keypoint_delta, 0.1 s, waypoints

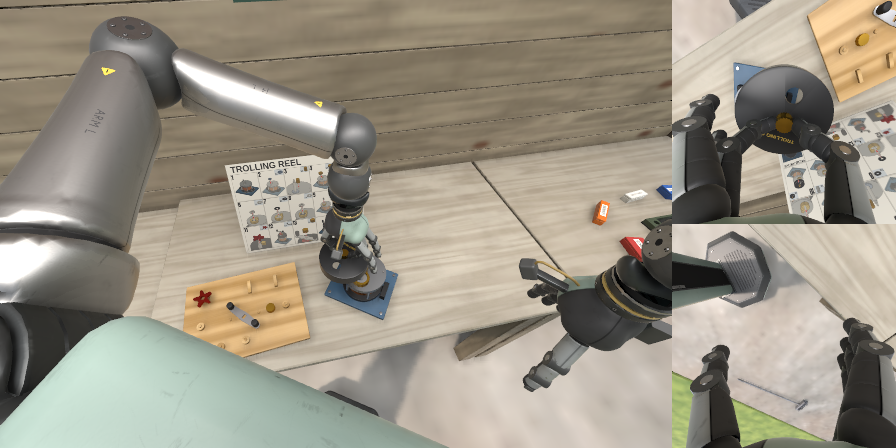R 321 428 120, -1 100 0, 58 1 82, 126, tips 0 -75 145, 23 74 147, 0 74 147, -23 74 147. L 20 534 344, -1 100 0, -95 -1 32, 14, tips 0 17 144, 23 -78 145, 0 -15 146, -23 -78 145. Base. Head 20 51. Camera 1610, 0 78 63, 100 0 0

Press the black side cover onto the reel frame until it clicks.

R500500500498500501501500499 L557536517514500493490500507t500480491i500500500m500530484r500500500 B500500500 E499500
